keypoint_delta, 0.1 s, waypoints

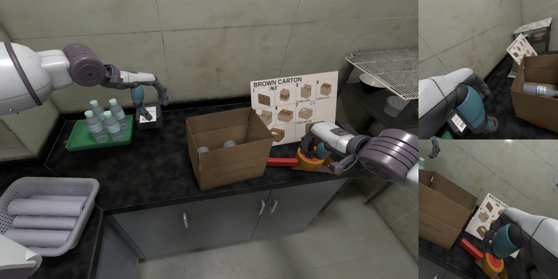R 319 495 426, -4 96 27, -16 -27 95, 0, tips 20 52 152, 31 66 154, 6 65 154. L -188 433 576, 24 97 -2, -48 10 -87, 63, tips 21 -16 153, 30 -100 155, 5 -99 154. Base. Head 20 46. Camera 703, 0 72 70, 100 0 0

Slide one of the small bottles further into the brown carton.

R500500500499500500499500501t501502499i499497500 L469506502518498506500496505t500500500m500500500 B500500500 E499500
